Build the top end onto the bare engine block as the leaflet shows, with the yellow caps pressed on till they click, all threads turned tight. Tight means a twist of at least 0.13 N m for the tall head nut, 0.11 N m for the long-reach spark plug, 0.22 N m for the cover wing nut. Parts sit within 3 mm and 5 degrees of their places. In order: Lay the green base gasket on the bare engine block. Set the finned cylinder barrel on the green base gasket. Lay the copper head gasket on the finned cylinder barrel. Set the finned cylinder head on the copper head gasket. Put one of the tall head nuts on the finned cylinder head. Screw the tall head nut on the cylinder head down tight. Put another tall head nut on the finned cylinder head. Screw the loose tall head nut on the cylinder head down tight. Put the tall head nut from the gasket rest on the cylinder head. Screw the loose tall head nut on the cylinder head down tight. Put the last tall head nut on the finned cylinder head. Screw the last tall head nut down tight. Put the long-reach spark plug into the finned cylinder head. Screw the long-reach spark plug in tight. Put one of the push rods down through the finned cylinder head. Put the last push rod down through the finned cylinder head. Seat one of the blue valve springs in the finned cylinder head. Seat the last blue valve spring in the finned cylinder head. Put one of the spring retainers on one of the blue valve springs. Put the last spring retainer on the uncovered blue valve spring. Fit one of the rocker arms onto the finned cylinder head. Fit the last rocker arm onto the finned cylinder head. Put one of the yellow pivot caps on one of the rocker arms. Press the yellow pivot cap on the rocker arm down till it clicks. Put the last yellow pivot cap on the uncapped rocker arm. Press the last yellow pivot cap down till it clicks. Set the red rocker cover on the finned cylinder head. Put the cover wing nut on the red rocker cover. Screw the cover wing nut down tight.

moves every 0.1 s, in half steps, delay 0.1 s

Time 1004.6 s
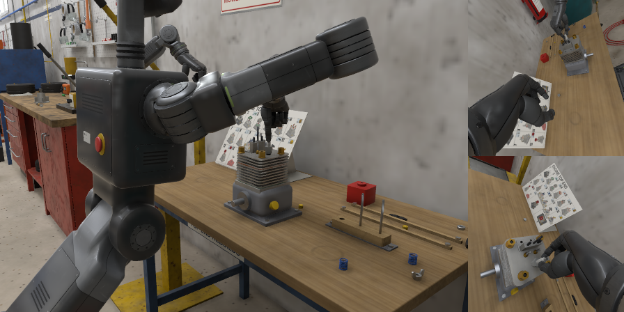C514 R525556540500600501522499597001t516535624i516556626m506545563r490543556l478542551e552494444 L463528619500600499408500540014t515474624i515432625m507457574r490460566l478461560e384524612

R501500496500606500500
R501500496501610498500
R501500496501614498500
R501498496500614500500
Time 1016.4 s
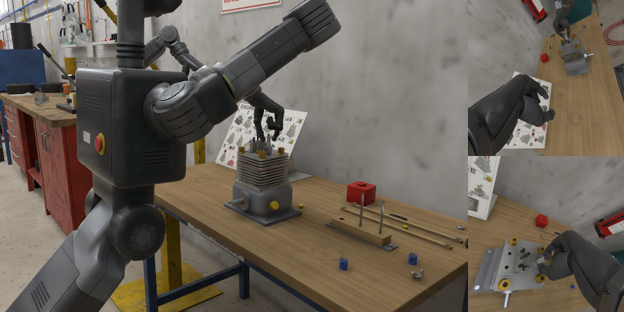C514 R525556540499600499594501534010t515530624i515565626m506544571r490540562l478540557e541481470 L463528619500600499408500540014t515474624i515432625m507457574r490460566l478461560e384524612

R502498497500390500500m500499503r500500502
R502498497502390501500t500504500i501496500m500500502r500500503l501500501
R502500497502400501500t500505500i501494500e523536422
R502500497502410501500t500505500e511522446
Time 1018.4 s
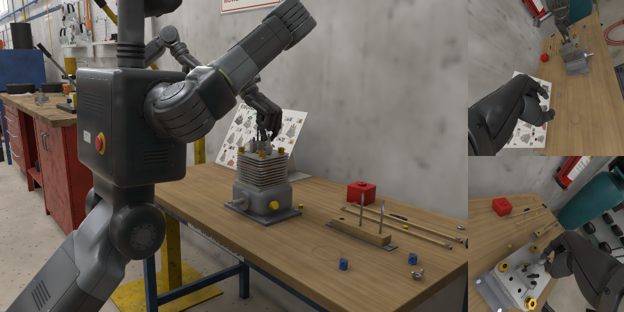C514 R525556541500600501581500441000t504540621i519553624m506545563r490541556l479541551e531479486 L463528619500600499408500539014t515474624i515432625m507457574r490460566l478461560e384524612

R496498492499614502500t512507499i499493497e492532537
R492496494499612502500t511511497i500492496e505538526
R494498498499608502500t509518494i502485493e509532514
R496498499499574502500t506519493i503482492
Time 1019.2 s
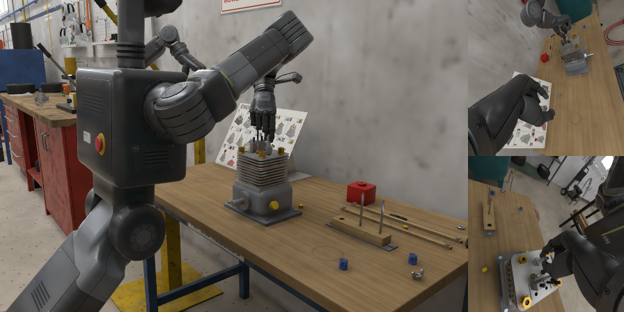C514 R525556540500600500492500400000t508539622i522555624m506545563r490543556l478542551e531487493 L463528619500600499408500539014t515474624i515432625m507457574r490460566l478461560e384524612

Rt503506498i498493497
R496496499t502502500i503498499
R494496498500480500500t501501500i504500500
R497496498500438500500t501500500i502500500
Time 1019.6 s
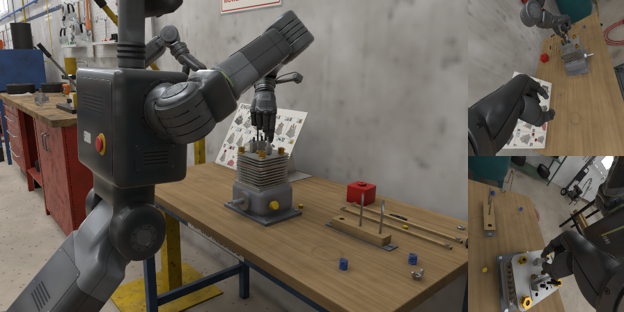C514 R525556540500600500493500400000t508537623i521557625m506545563r490543556l478542551e531487493 L463528619500600499408500540014t515474624i515432625m507457574r490460566l478461560e384524612

R498496496500404500500t500499500i501501500
R500496497500390500500t500498500i501501500
R500496497500388500500t502495500i500503499m500499502r500499502l500499501
R501498496500390500500i500503500
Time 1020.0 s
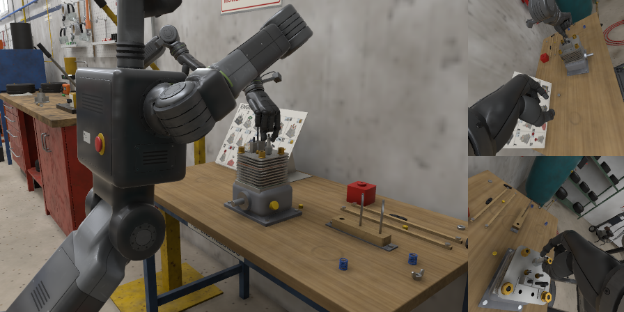C514 R525556540500600500556500417001t508536623i522559625m506545563r490543556l478542551e530484491 L463528619500600499408500539014t515474624i515432625m507457574r490460566l478461560e384524612

R499498494500390500500i499502500m500499503l500499502e518476453
R499498494500388500500t503498501i497502501m500500506r500499504l501498503
R500496497500388500500t504498502m500500506l501498505e539496432
R501498496500390500500t504498501i496502500m500500506l500500504
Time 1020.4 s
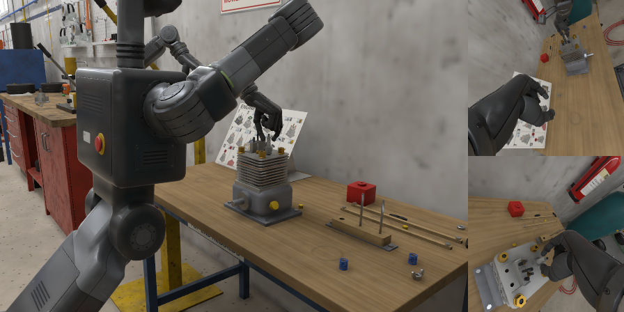C514 R525556540500600500598500480007t511532623i520562625m506544568r490541560l478540554e534480482 L463528619500600499408500540014t515474624i515432625m507457574r490460566l478461560e384524612

R501500496500390500500m500500504r500500502l500500502
R501498496500390500500t501499500i497501500m500500503r500500502l500500502
R500498497500388500500i498501500r500500502
R501498498500390500500m500500501r500500502l501500502e541540401
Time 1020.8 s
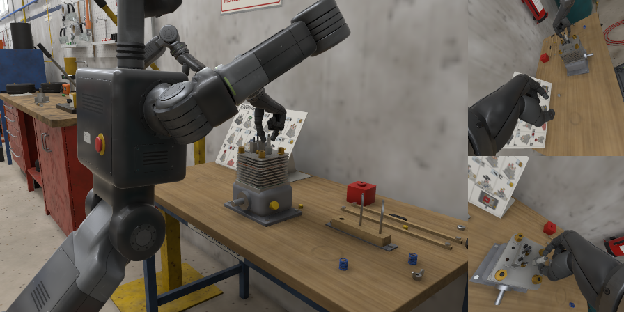C514 R525556540500600499583501555009t514530624i516564625m506544573r490541563l478539557e544483464 L463528619500600499408500540014t515474624i515432625m507457574r490460566l478461560e384525612

R502498497500394500500t500505500i499497500r500499503l501500502
R502500497502402501500t501505500e521532426
R502498497502414501500i500496500e511518446
R503498500502442501500t500504500i500495500
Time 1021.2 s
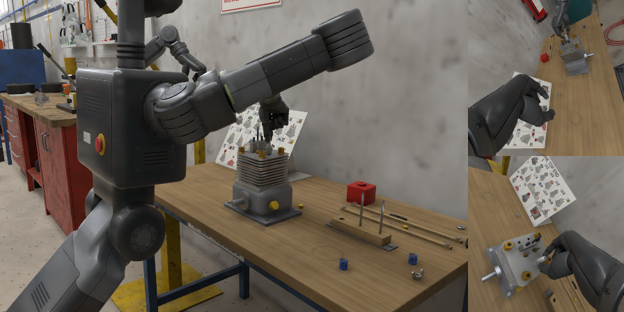C514 R525556540501600499526500597004t515534624i515562625m507544574r490540566l479539560e551491447 L463528619500600499408500540014t515474624i515432625m507457574r490460566l478461560e384525612

R501500498t500501499i500498499e499502494
R500502497499520502500t501507497i501492497m500500499r500501499l500500499
R500500497499558502500t502514494i503486494m500500497r500500497l500500497
R500500497500582500500t502519493i503480492l501500497
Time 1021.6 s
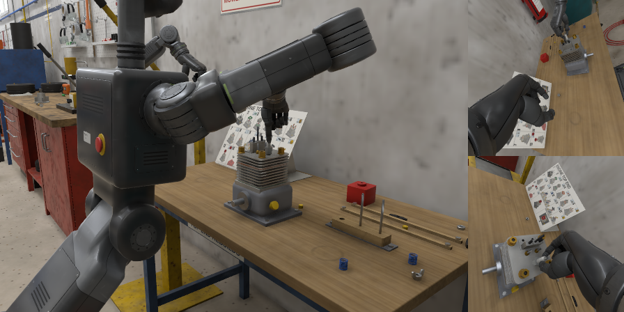C514 R525556540500600499519501598000t515536623i516559625m507544573r490540565l479539559e551491444 L463528619500600499408500539014t515474624i515432625m507457574r490460566l478461560e384525612

R498498496501596498500i503481492m500500497r500500497
R498498496501606498500m500500497r500500497l501501498e461452588
R498498499500610500500t504518493m500500497l501500498
R498498499500614500500m500500497r500500497l500500498
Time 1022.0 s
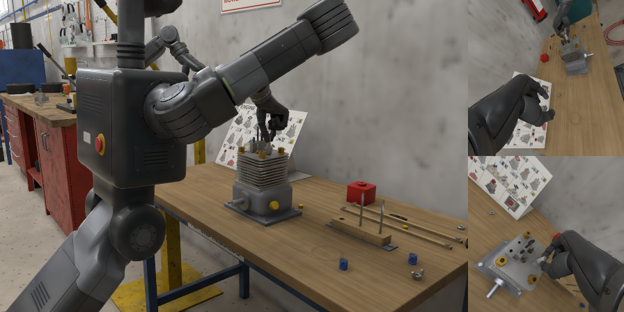C514 R525556540499600500576500564000t513537623i516558624m507544569r490540561l479540556e546483456 L463528619500600499408500539014t515474624i515432625m507457574r490460566l478461560e384525612

R498498499498612499500m500500497l500500498e448476603
R498498499498612499500m500500497r500501497l500500498
R498498499500612500500
R498498499500612500500t506518493i503483493m500500497r500501498l500501498e461512576
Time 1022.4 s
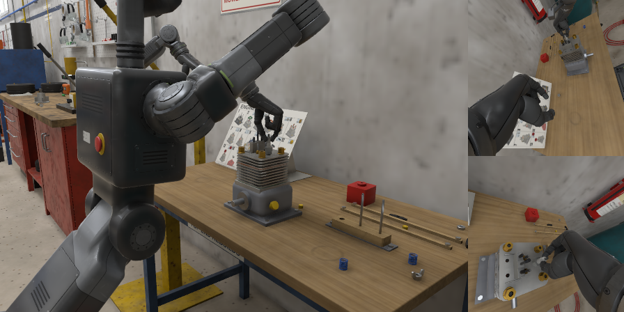C514 R525556540500600500600500492000t513537623i516558624m507544566r490540558l479540553e536478476 L463528619500600499408500540014t515474624i515432625m507457574r490460566l478461560e384524612

R500498500499612502500
R500498500499614502500
R500498500500612500500m500501499r500501499l500501499e484526545
R500498500500612500500
